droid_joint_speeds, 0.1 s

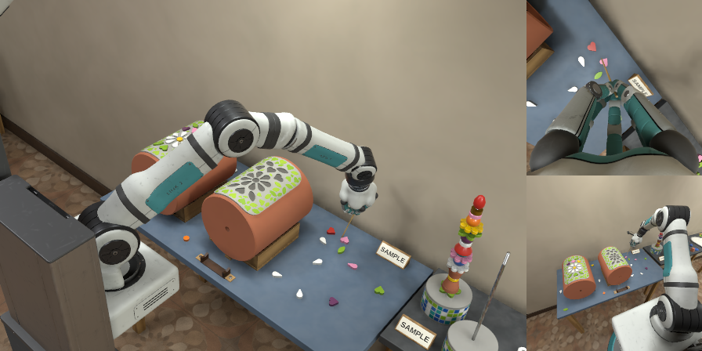R joints 25 48 75 24 43 54, 741 -238 179, 36 13 -92, -5 -98 -16, 0, tips 0 -9 148, 8 -5 150, 6 3 149, -2 4 150, -6 -2 146. Torso joints 649. Base. Camera -466 -842 1298, 62 49 -61, 65 -76 4

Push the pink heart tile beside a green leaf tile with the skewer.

[-0.03, 0.05, -0.11, -0.04, 0.05, 0.07, 0.94, 0.000, 0.000, 0.000, 0.010, 0.000, 0.000, 0.000, 0.000, 0.000, 0.000, 0.000, 0.000, 0.000, 0.000, 0.000, 0.000, 0.000, 0.000, 0.00]
